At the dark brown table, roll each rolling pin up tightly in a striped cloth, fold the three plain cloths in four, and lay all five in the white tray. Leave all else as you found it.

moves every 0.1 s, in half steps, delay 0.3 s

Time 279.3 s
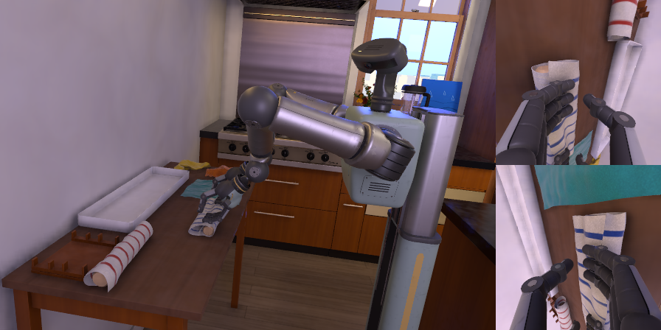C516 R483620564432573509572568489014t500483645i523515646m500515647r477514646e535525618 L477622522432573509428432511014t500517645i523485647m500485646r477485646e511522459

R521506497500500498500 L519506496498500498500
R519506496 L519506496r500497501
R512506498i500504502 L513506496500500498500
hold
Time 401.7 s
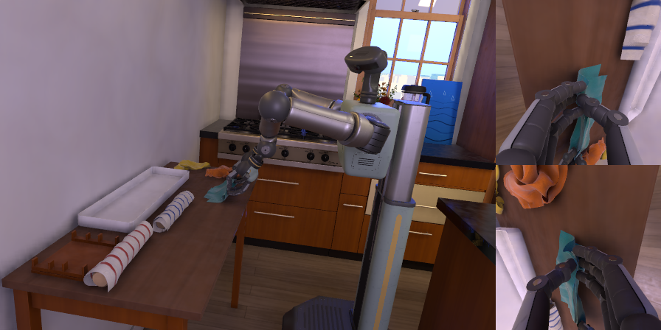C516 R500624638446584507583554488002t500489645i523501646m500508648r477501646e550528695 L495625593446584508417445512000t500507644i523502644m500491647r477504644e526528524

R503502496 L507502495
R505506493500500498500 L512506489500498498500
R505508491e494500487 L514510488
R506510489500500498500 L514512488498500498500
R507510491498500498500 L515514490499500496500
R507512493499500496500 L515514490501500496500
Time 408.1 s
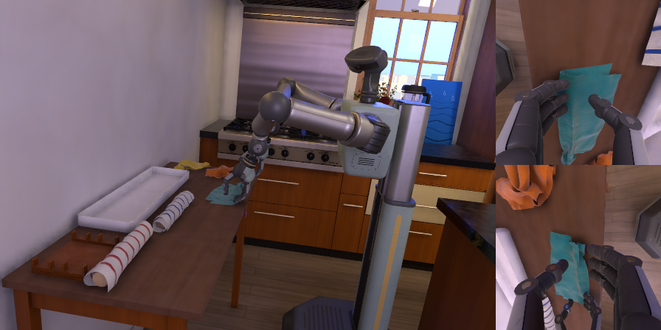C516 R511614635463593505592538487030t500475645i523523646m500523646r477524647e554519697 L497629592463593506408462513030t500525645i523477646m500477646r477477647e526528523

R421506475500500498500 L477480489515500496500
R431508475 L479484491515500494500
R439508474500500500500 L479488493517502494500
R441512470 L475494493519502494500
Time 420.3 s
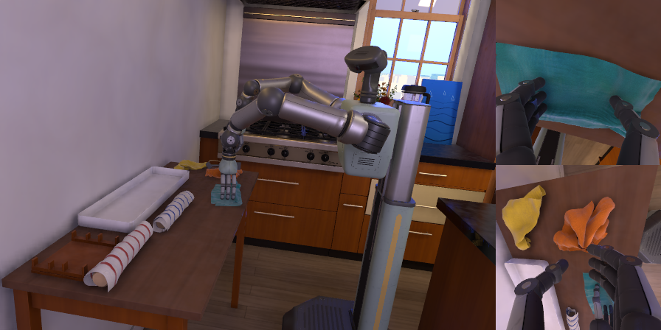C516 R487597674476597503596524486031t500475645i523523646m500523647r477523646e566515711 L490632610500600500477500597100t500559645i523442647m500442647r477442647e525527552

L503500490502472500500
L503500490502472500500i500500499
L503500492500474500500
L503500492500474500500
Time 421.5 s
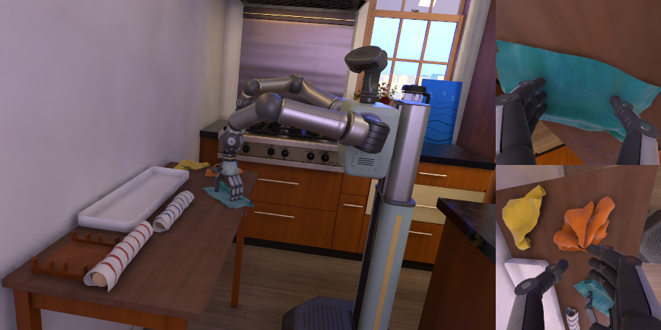C516 R487597674476597503596524486031t500475645i523523646m500523647r477523646e566515711 L490632605500600499424501565100t500560645i523442647m500442647r477442647e524531545

L504500488500476500500
L503500490502476500500r500499500
L503500490502474500500
L504500488500474500500
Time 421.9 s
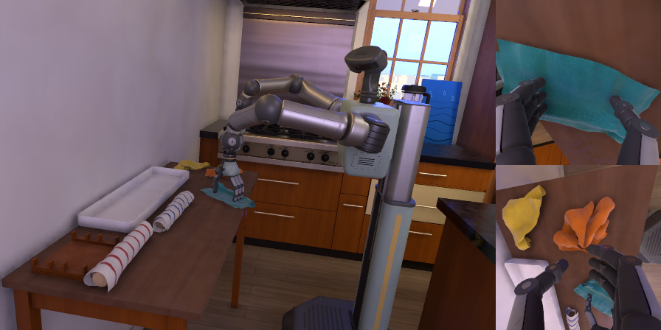C516 R487597674476597503596524486031t500475645i523523646m500523647r477523646e566515711 L490632603500600499413500549100t500560645i523442647m500442647r477442647e524533543

L504500488500476500500
L504500488502476502500r500501500
L504500488502476502500
L504500488500476500500i500499500
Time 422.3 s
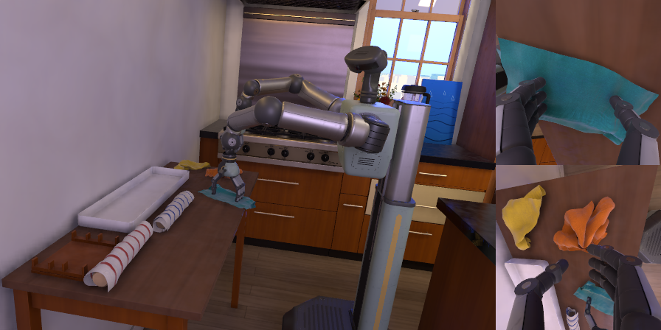C516 R487597674476597503596524486031t500475645i523523646m500523647r477523646e566515711 L491632601500600499405501532100t500560645i523442647m500442647r477441647e523534540

L503500492500486500500
hold
hold
Li500499499
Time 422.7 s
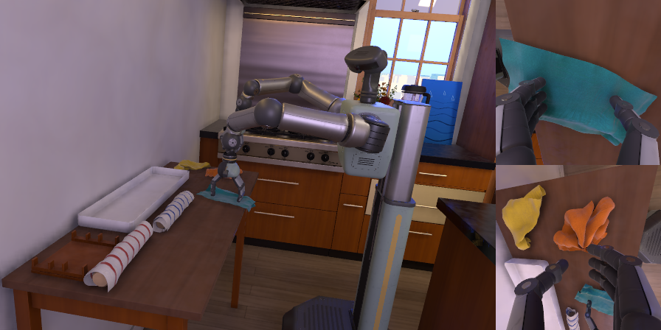C516 R487597674476597503596524486031t500475645i523523646m500523647r477523646e566515711 L491632599500600499401500515100t500560645i523442647m500442647r477442646e523535538

hold
hold
Li500499500
Li500500501
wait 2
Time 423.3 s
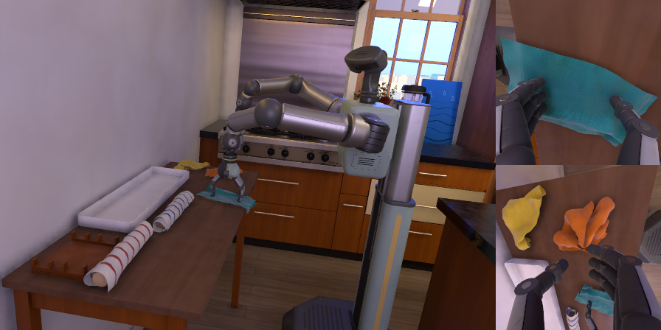C516 R487597674476597503596524486031t500475645i523523646m500523647r477523646e566515711 L491632599500600499401500515100t500560645i523442647m500442647r477442646e523535538

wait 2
L508500497
L513498496i500501500e501494494
L511486495e504476503
L504476499e505468505
L502480500e503480504
Le501492504
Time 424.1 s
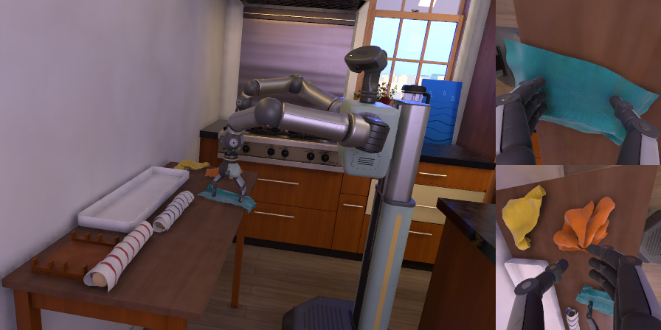C516 R487597674476597503596524486031t500475645i523523646m500523647r477523646e566515711 L492631598500600499401500515100t500559645i523442647m500442647r477442646e524532537

L502498498
hold
hold
hold
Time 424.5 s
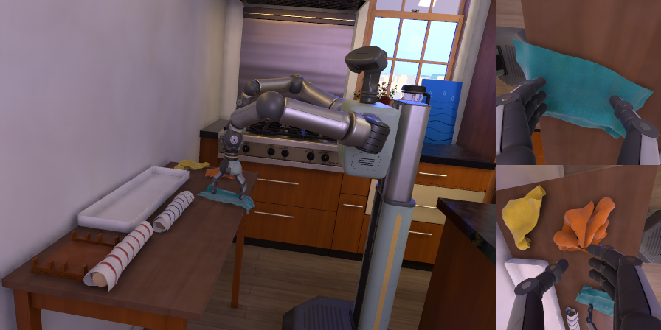C516 R487597674476597503596524486031t500475645i523523646m500523647r477523646e566515711 L492629599500600500401500515100t500559645i523442647m500442647r477442646e524529537

hold
L508484497501500508500t500498500i500502500m500503500r500503500
L517470494502500514500t500494500i500506500m500506500r500507500
L521464493504500519500t500491500i500509500m500509500r500510500
L523470493504500519500t500490500i500511500m500511500r500511500
L523478495504500519500t500492500i500511500m500512500r500511500
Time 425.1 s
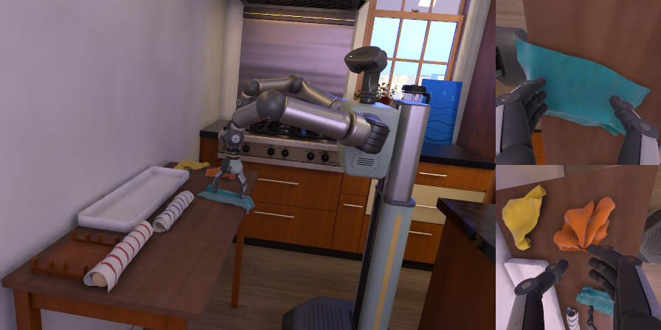C516 R487597674476597503596524486031t500475645i523523646m500523647r477523646e566515711 L494626598495600500401495515096t500558645i523444647m500444647r477445646e525527534

L525486493504500519500t500494500i500512500m500512500r500511500
L529494492504500519500t500494500i500512500m500512500r500512500
L536500491503498521500t500493500i500505500m500505500r500505500
L542502489503498523500t500492500i500505500m500505500r500505500
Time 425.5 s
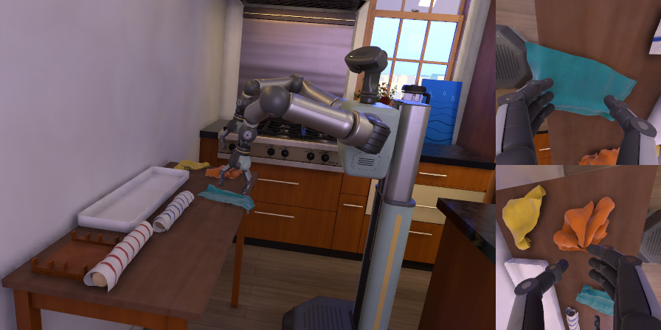C516 R487597674476597503596524486031t500475645i523523646m500523647r477523646e566515711 L498621597480598503403480514074t500549645i523457647m500457647r477458646e527523528

L546502488501500522500t500491500i500504500m500504500r500504500
L550504489503500523500t500495500i500501500m500501500r500501500
L550506491503500523500i500503500m500503500r500503500e500480528
L546508490503500523500i500501500m500501500r500501500e502470547
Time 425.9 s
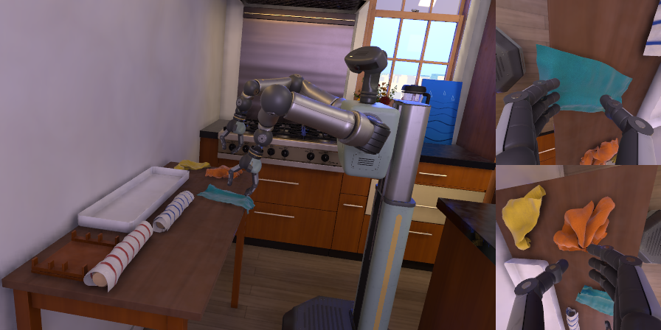C516 R487597674476597503596524486031t500475645i523523646m500523647r477523646e566515711 L506621595464593505408464513059t500541645i523465647m500465647r477465646e527522526

L542506491503500521500t500496500m500502500e501478553
L535508493504500519500t500495499i500502500m500502500r500502500e500488559
L527510492502500518500t500490498i500505499m500505499r500505499e504484575
L519514494502500518500t500498500i500501500m500501500r500501500e504490579
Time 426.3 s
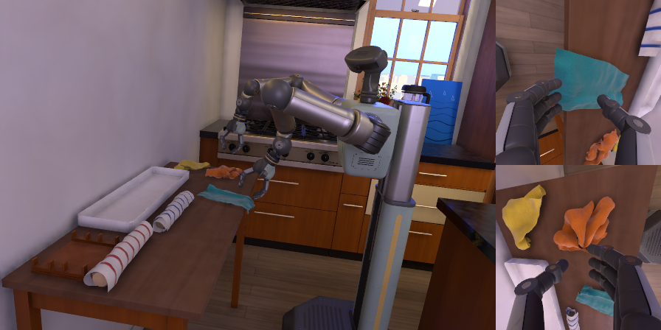C516 R487597674476597503596524486031t500475645i523523646m500523647r477523646e566515711 L516623593449586507415448512055t500539645i523466647m500466647r477467647e528518534

L513518496502500516500i500499500m500499500r500499500e506502579
L511526495502500514500e509508586
L511530495502500514500t500501500e513512597
L508530497502500512500e518518593
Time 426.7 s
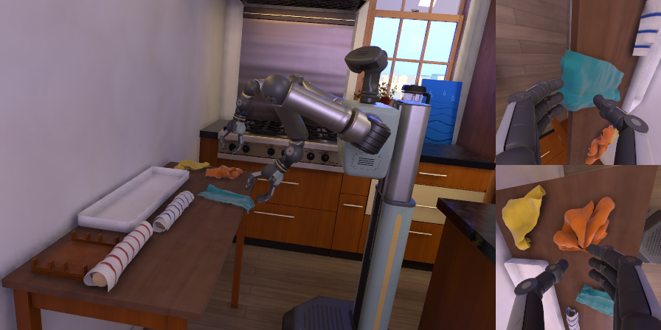C516 R487597674476597503596524486031t500475645i523523646m500523647r477523646e566515711 L519626592437578509423437511047t500534645i523468647m500469646r477469646e529516552

L504530499501498510500e513528572
L496528499501498506500e505534539
L492526499501500504500
L494514497
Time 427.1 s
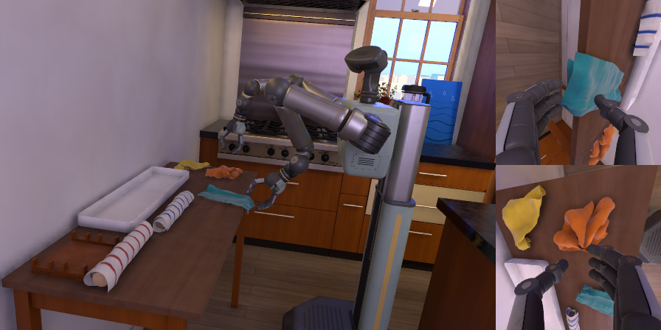C516 R487597674476597503596524486031t500475645i523523646m500523647r477523646e566515711 L520632591430571510430430510049t500534645i523467647m500467646r477467646e532520572

hold
L502498498
hold
Lt500502500i500498500m500498500r500498500
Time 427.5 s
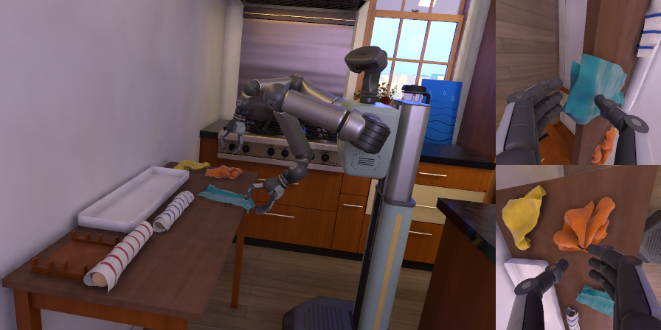C516 R487597674476597503596524486031t500475645i523523646m500523647r477523646e566515711 L518636591429570510431428510049t500535645i523467647m500467646r477467646e532524574

L500500498t500505500i500495500m500495500r500494500
L500504498t500509500i500491500m500491500r500491500
L500506498t500510500i500490500m500490500r500490500
L500508500i500493500
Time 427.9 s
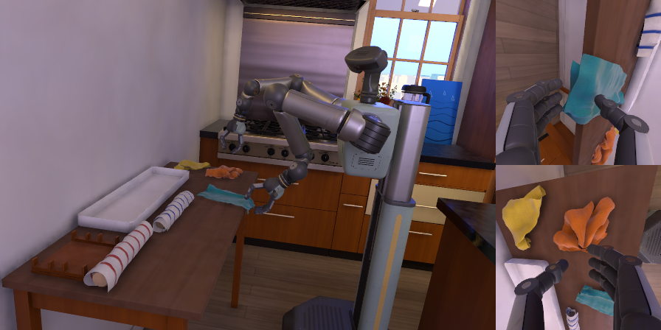C516 R487597674476597503596524486031t500475645i523523646m500523647r477523646e566515711 L518636592429570510431428510052t500536645i523466647m500466646r477466646e532524573

L498510500
L494510499
L488508498
L482504500
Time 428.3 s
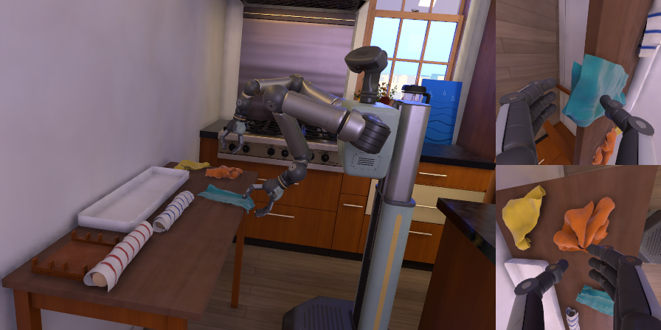C516 R487597674476597503596524486031t500475645i523523646m500523647r477523646e566515711 L518638592429570510431428510070t500545645i523457647m500457646r477457646e531525573

L475500503500500502500
L469498504e484500451
L467494504e479506431
L469490502e481506429
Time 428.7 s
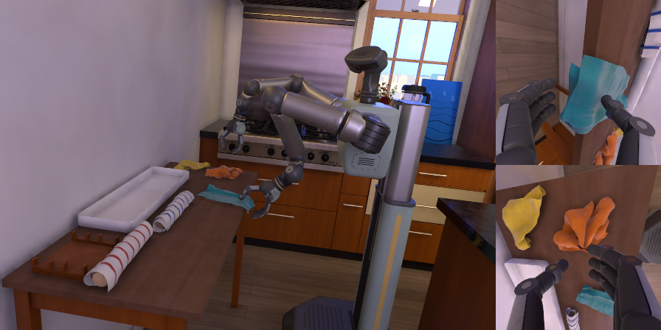C516 R487597674476597503596524486031t500475645i523523646m500523647r477523646e566515711 L513639592429569510431428510071t500545645i523457647m500456646r477456646e530525569

L480484501e490498452
L496482499
L510478497
L517476496
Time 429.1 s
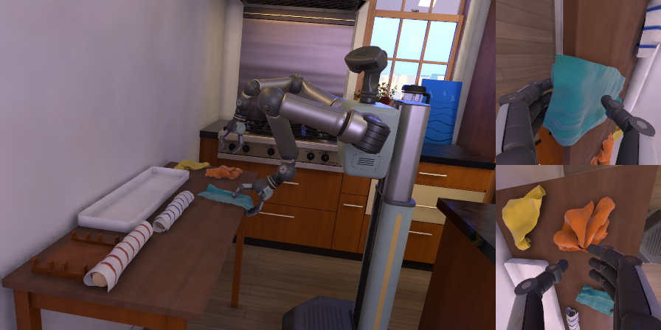C516 R487597674476597503596524486031t500475645i523523646m500523647r477523646e566515711 L507638593429569510431428510071t500545645i523457647m500456646r477456646e526526557

L514472498
L508470499
L502468498
L502468498
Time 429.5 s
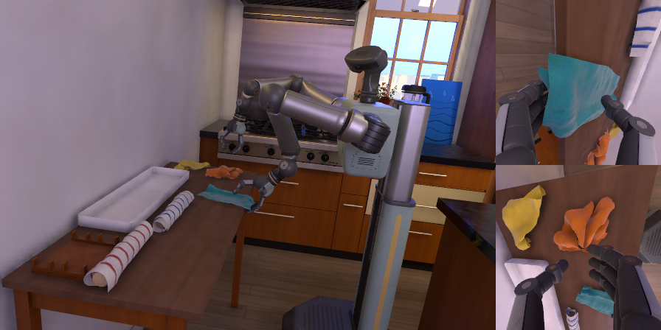C516 R487597674476597503596524486031t500475645i523523646m500523647r477523646e566515711 L509633593429569510431428510071t500545645i523457647m500456646r477456646e527522557

L500468498
L498474498
L500484500
hold
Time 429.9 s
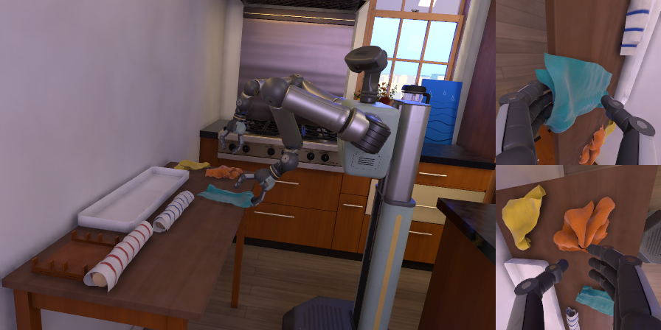C516 R487597674476597503596524486031t500475645i523523646m500523647r477523646e566515711 L509626593429569510431428510071t500545645i523457647m500456646r477456646e529516554

hold
hold
L506506497t500499500i500501500m500501500r500501500
L508512497t500496500i500504500m500504500r500504500
L508514497t500492500i500508500m500508500r500508500
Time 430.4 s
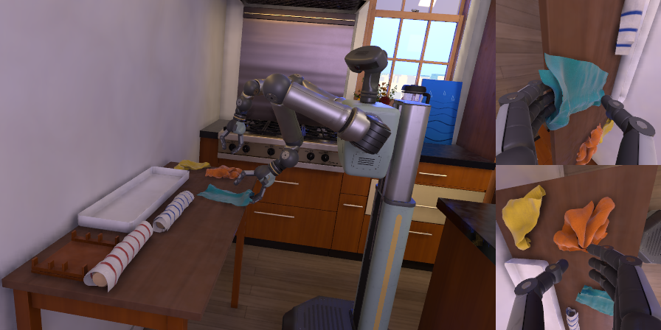C516 R487597674476597503596524486031t500475645i523523646m500523647r477523646e566515711 L508624593429569510431428510071t500545645i523457647m500456646r477456646e529515553

L508516499t500489500i500510500m500511500r500511500
L506514499t500488500i500511500m500512500r500512500
L506512497t500488500i500512500m500512500r500512500
L508510497t500488500i500511500m500511500r500511500
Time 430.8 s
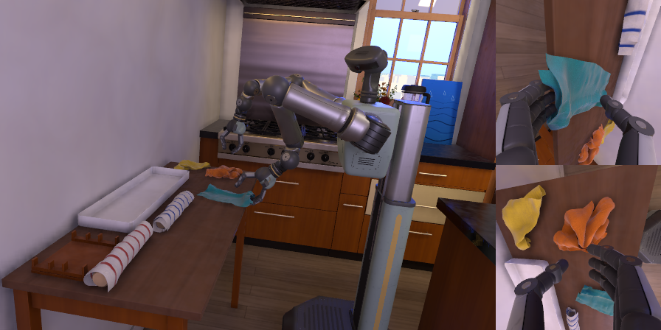C516 R487597674476597503596524486031t500475645i523523646m500523647r477523646e566515711 L509627593429569510431428510062t500541645i523461647m500461646r477461646e529518556

L506508497t500496500i500502500m500502500r500502500
L504506499t500492498i500504499m500504499r500505499
L504504499t500494498i500504499m500503499e501502506
L506504499t500494498m500504499r500505499
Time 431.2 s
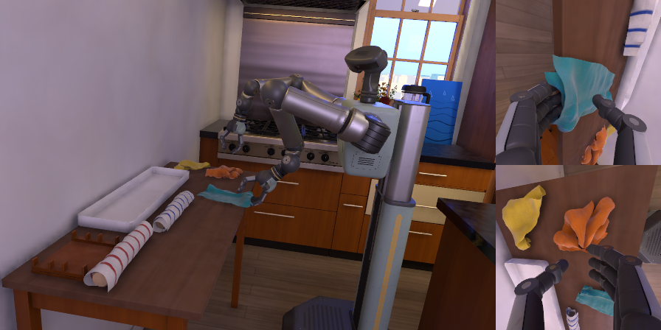C516 R487597674476597503596524486031t500475645i523523646m500523647r477523646e566515711 L511630593429569510431428510036t500528645i523474647m500474647r477473646e528520558

L508502499t500497500m500502500r500503500
Li500502500m500502500
L506500497t500498500i500502500m500502500r500502500
L506500497t500503502i500499501m500500501r500499501
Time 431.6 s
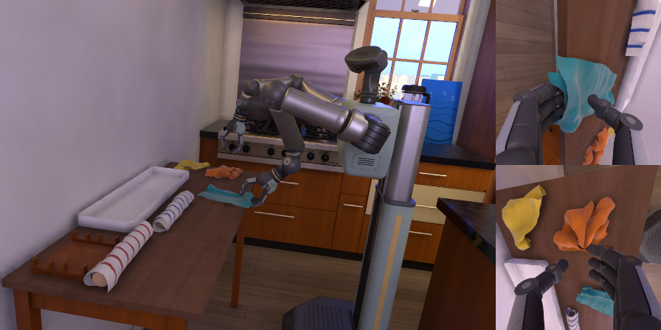C516 R487597674476597503596524486031t500475645i523523646m500523647r477523646e566515711 L511631593429569510431428510028t500523643i523477646m500477646r477477646e528521560

L506500497t500503501m500499501r500499501
hold
hold
hold
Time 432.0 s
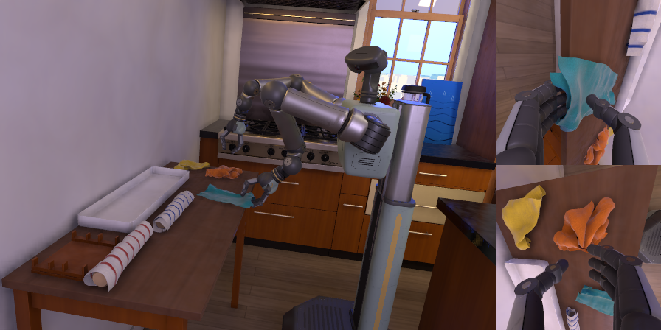C516 R487597674476597503596524486031t500475645i523523646m500523647r477523646e566515711 L512631592429569510431428510027t500522644i523478646m500478646r477478646e529521560

L506498499t500504500i500497500m500496500r500497500
L512498498t500507500i500493500m500493500r500493500
L517500496t500510500i500490500m500490500r500490500e506498519
L521502497t500512500i500489500m500489500r500489500e508494527
L521504497t500512500i500488500m500488500r500489500e510496532
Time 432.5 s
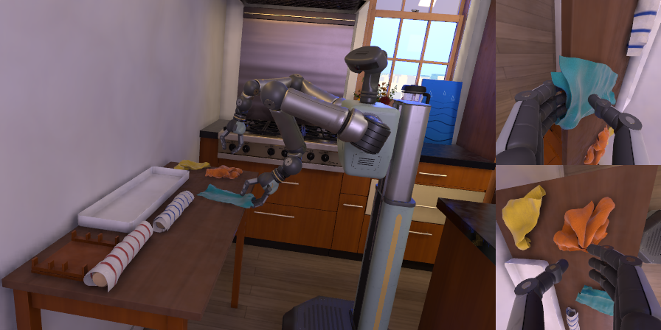C516 R487597674476597503596524486031t500475645i523523646m500523647r477523646e566515711 L513631592429569510431428510032t500526645i523476647m500476647r477476647e529521562

L521508497t500513500i500488500m500488500r500488500e509498536
L519510496500500500500t500513500i500488500m500488500r500488500e508506531
L517512496t500513500i500488500m500488500r500488500
L512512498t500511500i500490500m500490500r500490500
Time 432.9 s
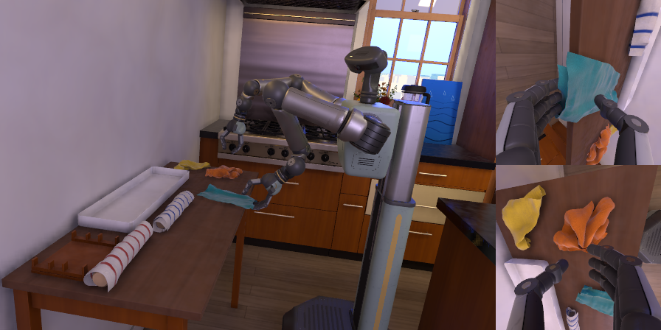C516 R487597674476597503596524486031t500475645i523523646m500523647r477523646e566515711 L516632592429569510431428510057t500538645i523463647m500463647r477463647e531521570

L508512497t500507500
L504512497
L502512498
L500510498
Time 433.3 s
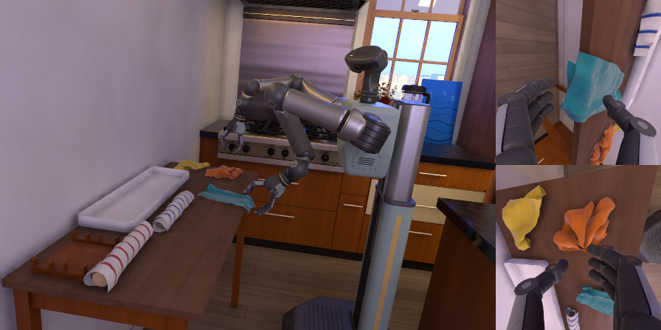C516 R487597674476597503596524486031t500475645i523523646m500523647r477523646e566515711 L519635592429569510431428510083t500551645i523450647m500450647r477450647e532524574

L498508498
L496506499
L496506499
L496506499
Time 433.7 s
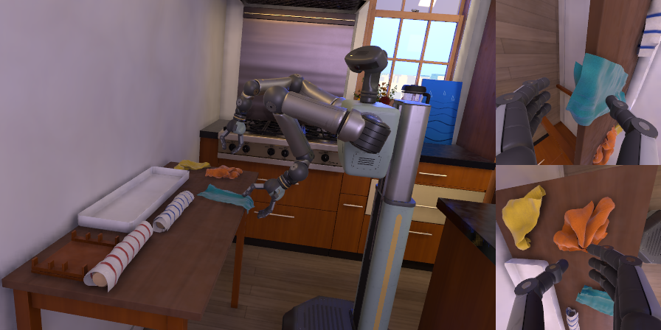C516 R487597674476597503596524486031t500475645i523523646m500523647r477523646e566515711 L519637591429569510431428510087t500553645i523448647m500448647r477448647e532526574

L494504499
L492504499e489504474
L492504499e486510468
L490504499
